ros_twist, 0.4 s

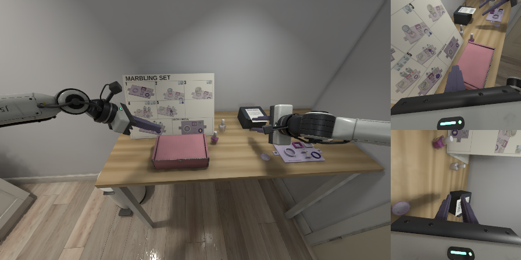R 587 -299 115, 78 8 -62, 62 -6 78, 32. L 566 119 137, 37 -62 -69, -86 -51 0, 0. Base. Head -4 42. Camera 153 -6 489, 74 -5 -67, -7 -100 0

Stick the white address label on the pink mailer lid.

right_twist: {linear: {x: 0.035, y: -0.125, z: -0.026}, angular: {x: -0.20, y: -0.10, z: -0.13}}
right_gripper: {position: 0.032}
left_twist: {linear: {x: 0.000, y: 0.000, z: 0.000}, angular: {x: 0.00, y: 0.00, z: 0.00}}
left_gripper: {position: 0.000}
cmd_vel: {linear: {x: 0.000, y: 0.000}, angular: {z: 0.000}}
head: {pan: 0.00, tilt: 0.00}
